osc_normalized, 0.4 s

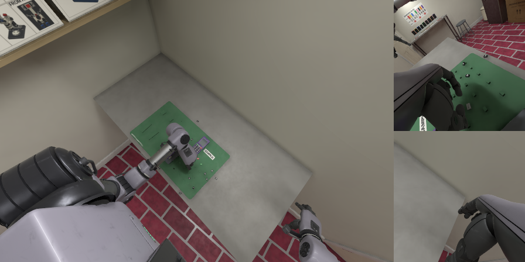R 428 -319 131, 0 0 -100, 100 0 0, 96, tips 15 -12 123, 26 105 124, 5 106 125, -16 106 122, -40 102 103. L 279 196 41, -5 0 -100, 17 99 0, 7, tips 15 -31 109, 22 -61 110, 5 -44 74, -11 -40 66, -27 -37 59. Base. Head 45 68. Camera 201 40 889, 27 27 -92, 70 -71 0

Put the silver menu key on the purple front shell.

[0.000, 0.000, 0.000, 0.000, 0.000, 0.000, -1.00, 0.000, 0.000, 0.000, 0.000, 0.000, 0.000, 0.000, 0.000, 0.000, 0.000, 0.000, 0.000, 0.000, 0.000, 0.000, -0.002, -0.004, -0.022, 0.002, 0.002, -0.008, 0.87, 0.000, 0.000, 0.000, 0.000, 0.000, 0.000, 0.000, 0.000, 0.000, 0.000, 0.000, 0.000, 0.000, 0.000, 0.000, 0.000, 0.000, 0.000, 0.000, 0.000]
